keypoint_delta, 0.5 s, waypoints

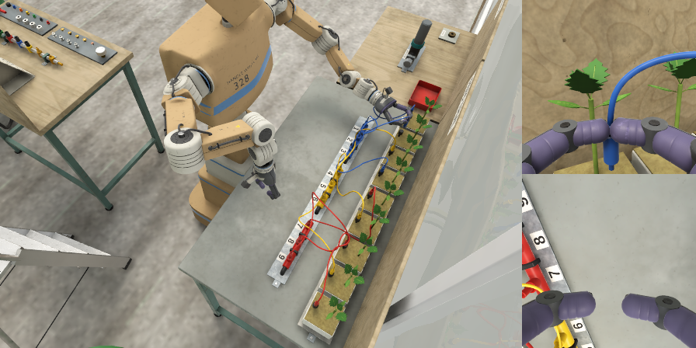R 18 1043 571, 6 100 -4, -63 7 77, 18, tips 0 -18 130, 0 17 130. L 575 1064 890, 63 -1 -78, -78 0 -63, 0, tips 0 9 130, 0 -7 131. Base. Camera 2083, 0 85 52, 100 0 0

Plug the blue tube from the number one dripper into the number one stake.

R500500500503500496497501503t500500500i500500500 L498509502500501500500501500t500482487i500526478 B500500500
